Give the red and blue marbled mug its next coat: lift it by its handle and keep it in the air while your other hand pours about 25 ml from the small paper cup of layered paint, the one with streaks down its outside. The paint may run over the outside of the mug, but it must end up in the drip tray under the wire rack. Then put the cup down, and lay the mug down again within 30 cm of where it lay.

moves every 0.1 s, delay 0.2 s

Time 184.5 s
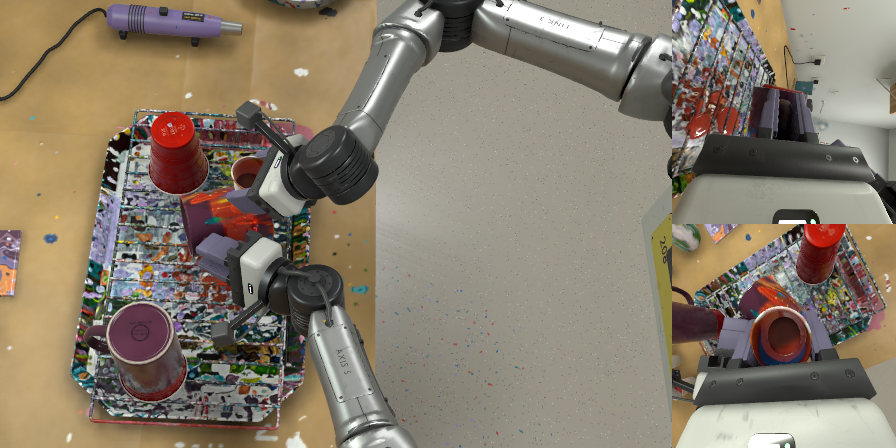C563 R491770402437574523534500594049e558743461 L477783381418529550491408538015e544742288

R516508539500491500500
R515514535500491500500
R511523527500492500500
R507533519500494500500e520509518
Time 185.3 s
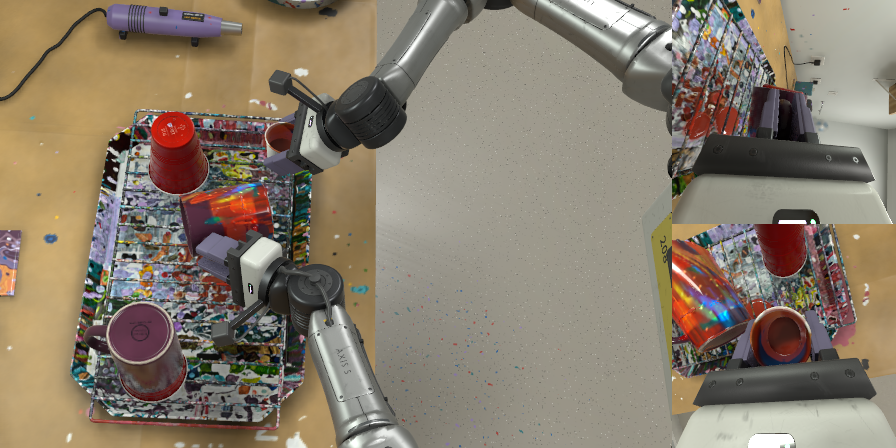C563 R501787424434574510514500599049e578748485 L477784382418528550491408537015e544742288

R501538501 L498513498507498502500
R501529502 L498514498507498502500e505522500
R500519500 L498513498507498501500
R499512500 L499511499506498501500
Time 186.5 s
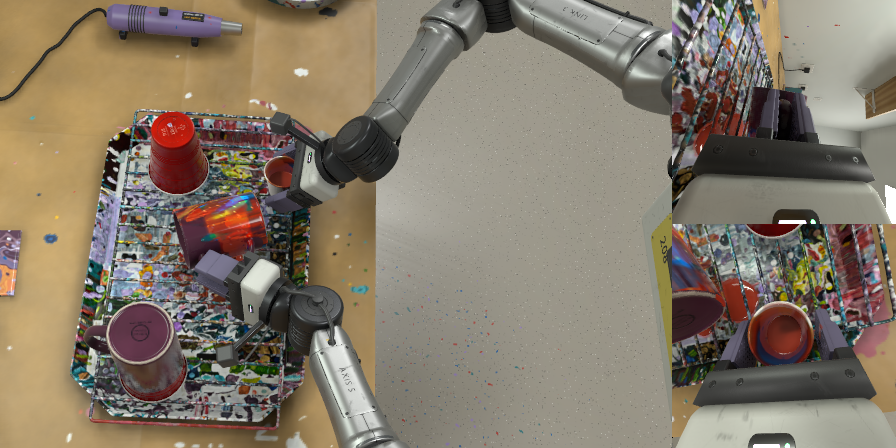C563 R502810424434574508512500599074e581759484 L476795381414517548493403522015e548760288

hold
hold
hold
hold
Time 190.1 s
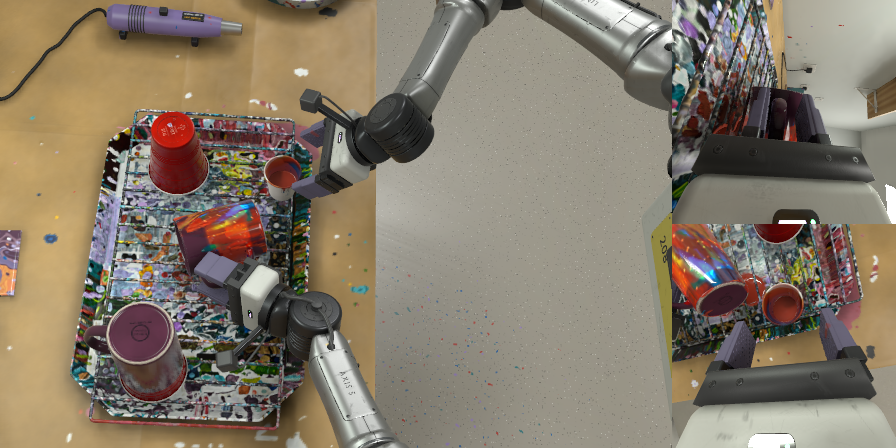C563 R512794423434574508512500599080e584752489 L476800380414517549494403522034e549763289

hold
hold
hold
hold
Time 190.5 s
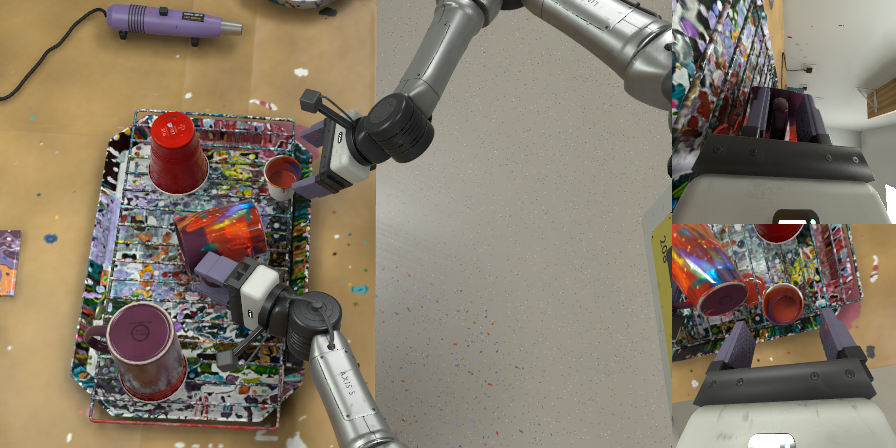C563 R512794423434574508512500599080e584752489 L476800380414517549493403522034e549763289

R504494504500498499500 L501503497497500499500
R508488509500497498500 L502505494494500498500
R511481515500496497500 L503507492493500497500
R512478517500495497500 L503508492493500497500
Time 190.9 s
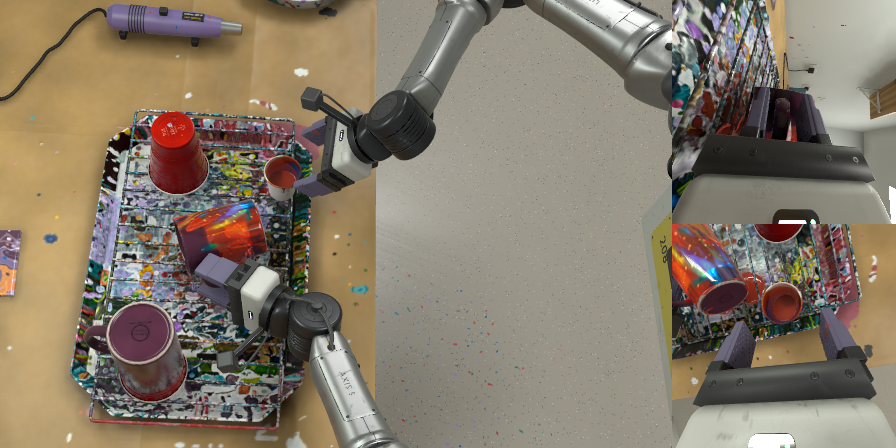C563 R513792424434575507510499599080e585752489 L476801380414519548493403525034e549763289

R514476518500495497500 L503509491493500497500
R515476518500495496500 L504509492493500497500
R516475519500495496500 L503508492493500497500
R515475519500495496500 L503506492493500497500
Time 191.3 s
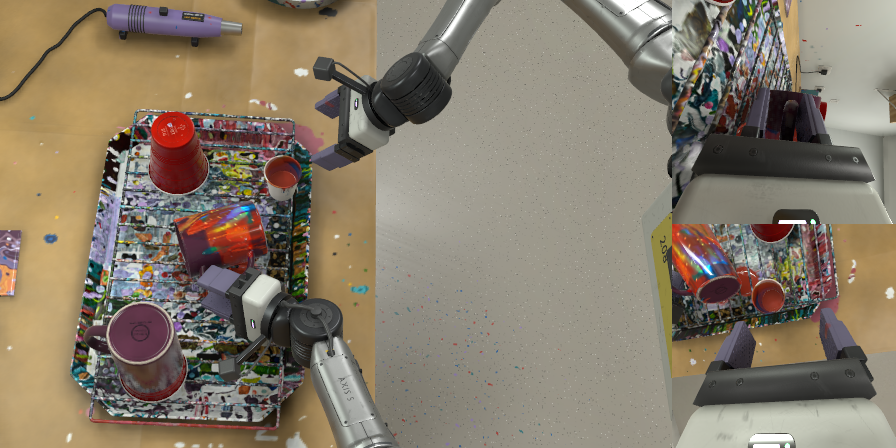C563 R518783431437578503504499600080e593745496 L478804376415527546489407534034e548760287

R513477517500495496500 L503504492493500497500
R511481514500496497500 L504502491493500498500e496484497
R509486510500497498500 L504497489494500498500e497483493
R506492507500498499500 L506492488496500498500e498484490
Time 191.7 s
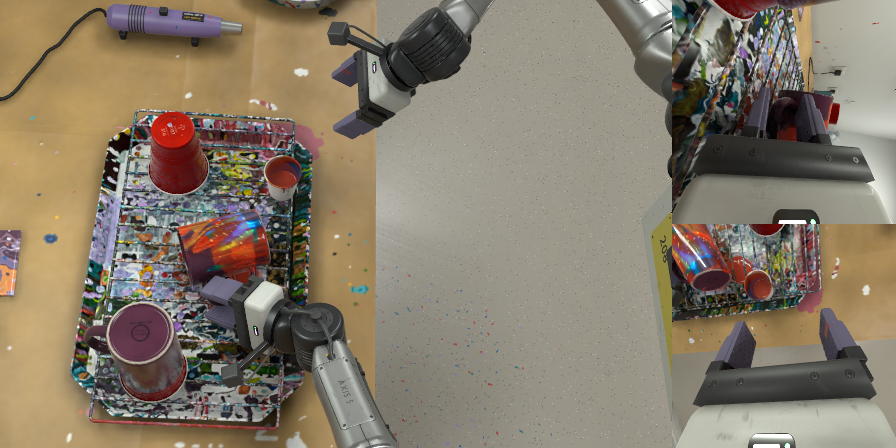C563 R524773438441581498496499600080e602739501 L479806373416535543486411544034e547756286

R502496503 L510485490498500499500
R500499501 L516478493
L521473496499501500500
L524473499497502500515
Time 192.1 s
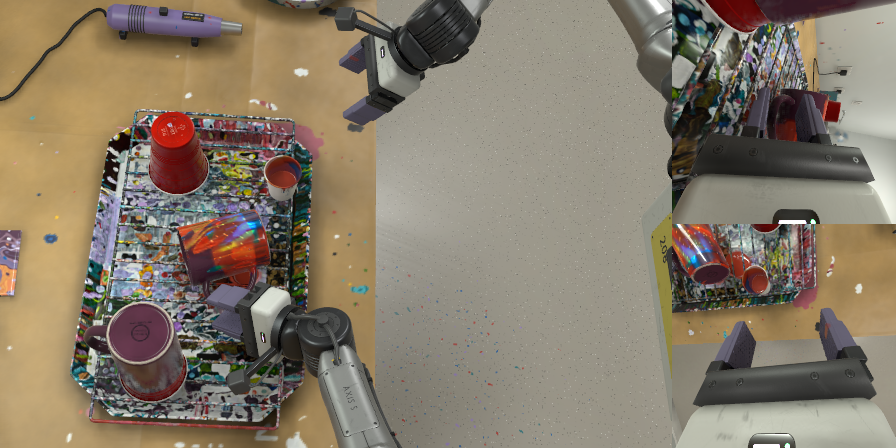C563 R527770441442582497494500600080e607737503 L482802368417538541484414548034e546749282

L521476500493504500500
L517481499489506500500
L514485499487508500500e498466500
L513487499485509500500e499463503
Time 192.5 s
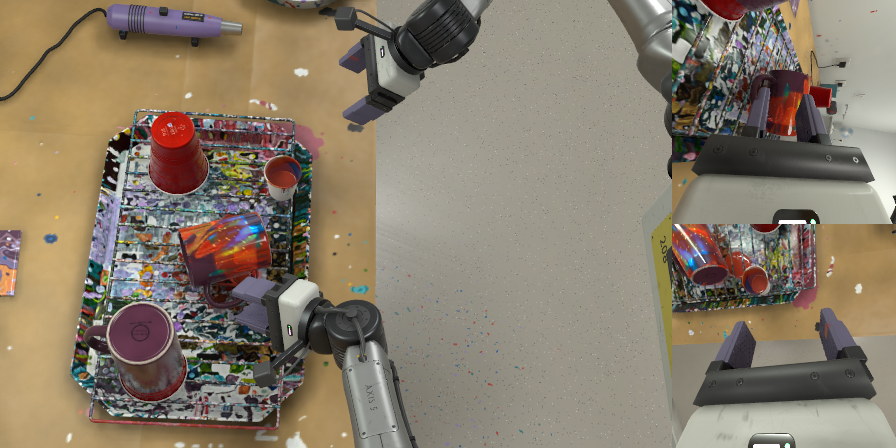C563 R527770441442582497494500600080e606737503 L491792367419541541486417554037e546740276

Re500497500 L513488499484509501500e500462505
L512489499484509501500
L512489499484509500500
L512489498484509500500
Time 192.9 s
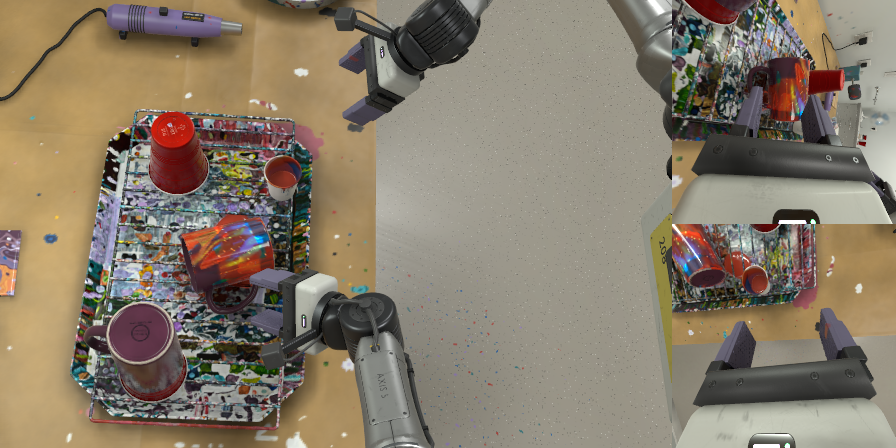C563 R526770441442582497494500600080e606737503 L497786366423548542496431572049e545725277

L512488498484509500500
L512489497484509500500
L512489498485509500500e506471508
L510490497486508500500e505480505
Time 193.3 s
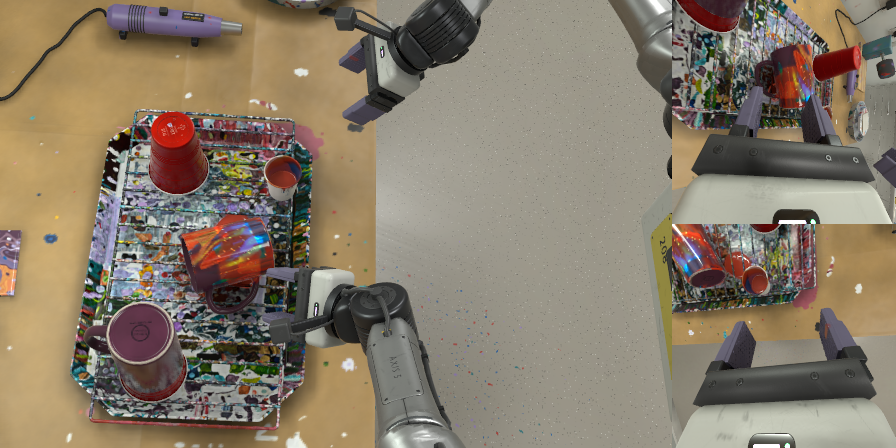C563 R526770441442582497494500600080e606736504 L502781365428557539507449586049e547711280

L508492498489506500500e504487501
L505495499493504500500e502494500
L503498500
L501499500
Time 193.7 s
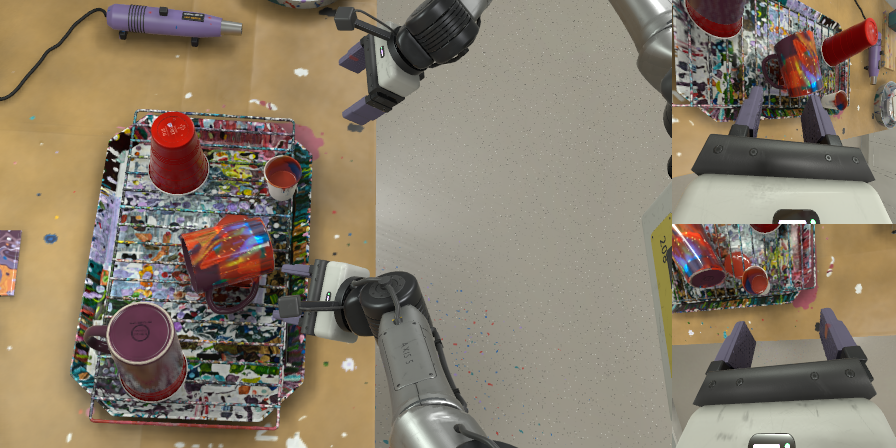C563 R526770441442582497494500600080e606736504 L506778364431563536516465592049e549701282

L500500500499500500500
hold
L500500500500500500500
hold
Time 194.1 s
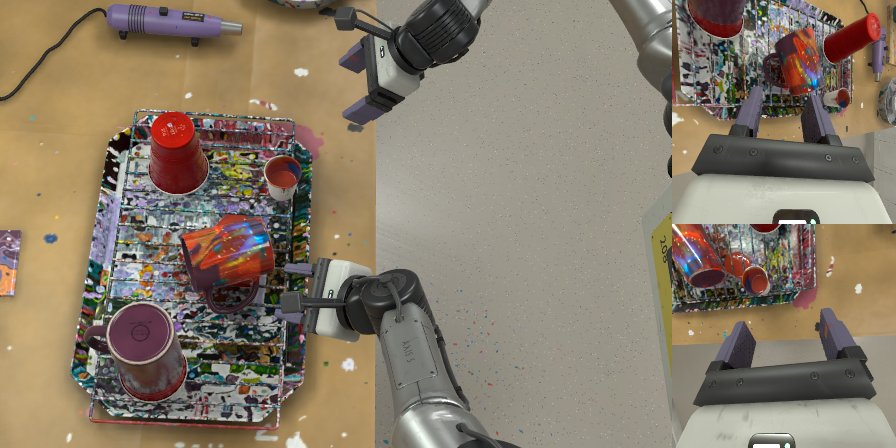C563 R526770441442582497494500600080e606736504 L506777364432564535517468593049e549700282

hold
hold
hold
hold
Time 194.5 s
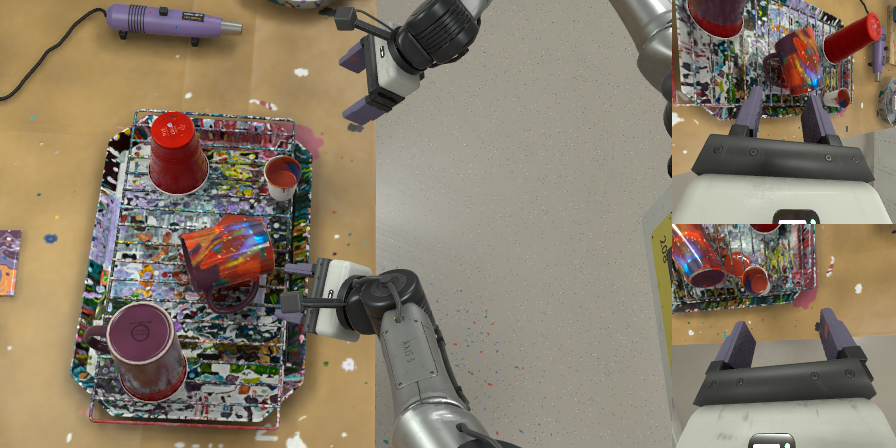C563 R526770441442582497494500600080e606736504 L506777364432564535517467593049e549700282

hold
hold
hold
hold
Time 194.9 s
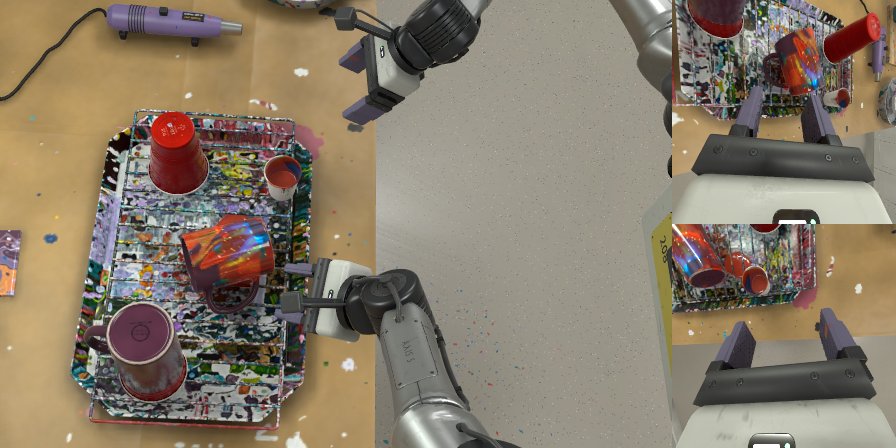C563 R526770441442582497494500600080e606736504 L506777364432564535517467593049e549700282

hold
hold
hold
hold
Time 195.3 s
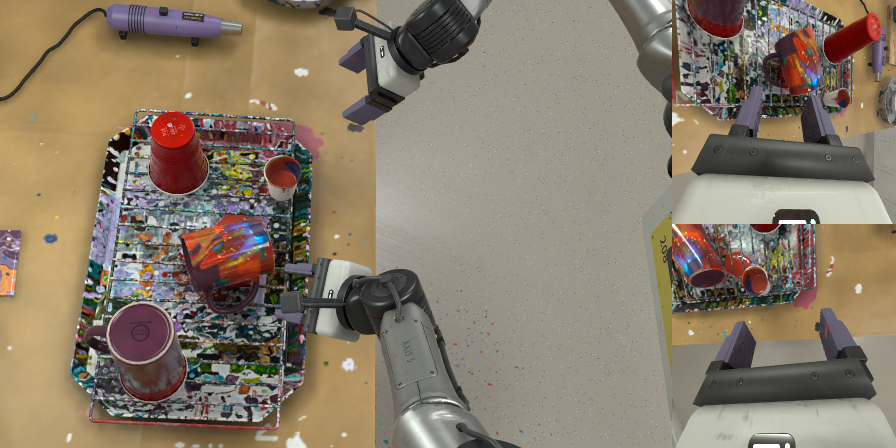C563 R526770441442582497494500600080e606736504 L506777364432564535517467593049e549700282

hold
hold
hold
hold
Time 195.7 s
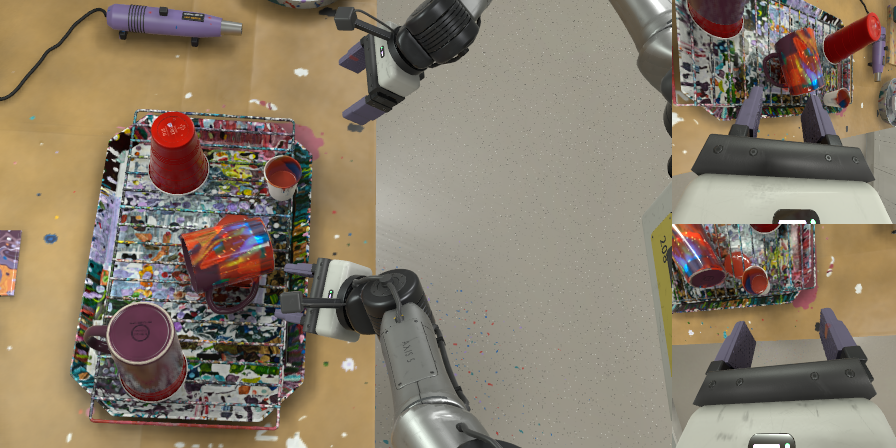C563 R526770441442582497494500600080e606736504 L506777364432564535517467593049e549700282

hold
hold
hold
hold
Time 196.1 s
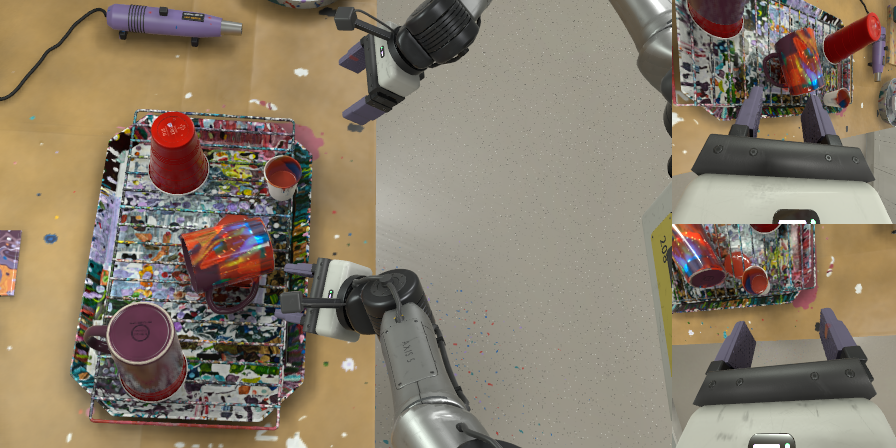C563 R526770441442582497494500600080e606736504 L506777364432564535517467593049e549700282

hold
hold
hold
hold
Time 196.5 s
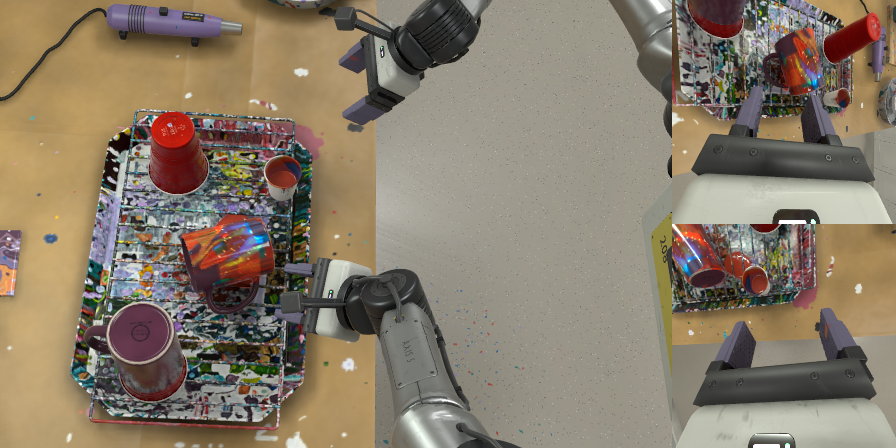C563 R526770441442582497494500600080e606736504 L506777364432564535517467593049e549700282

done
